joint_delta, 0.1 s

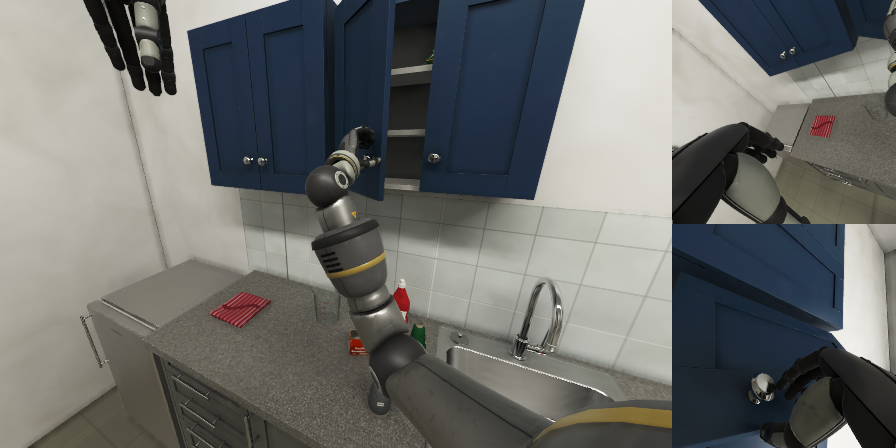R joints 54 14 -7 102 -56 -64 -27, 586 -394 1521, 11 -99 0, 76 8 64, 34, tips 12 17 104, 18 64 106, 4 61 105, -10 59 102, -24 61 92. L joints 149 14 -97 77 -69 94 -118, 431 -23 1601, 0 0 -100, -100 0 0, 81, tips 13 10 103, 18 -89 104, 3 -89 105, -11 -90 102, -24 -88 86. Torso joints 389. Camera 120 -44 1537, 83 -46 -31, -48 -88 0

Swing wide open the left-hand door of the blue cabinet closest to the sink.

R461528534606636501431507t500496500i500502500m500503500r500508500l501506500 L500500500500500500500500
